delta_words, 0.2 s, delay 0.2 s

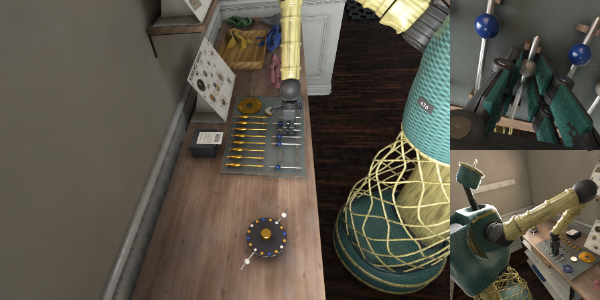R 180 934 957, 0 100 0, 16 0 99, 18. Camera 966, -9 73 67, 99 13 0

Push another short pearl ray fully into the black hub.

R up 5 near 1 tipaway 0 close 18
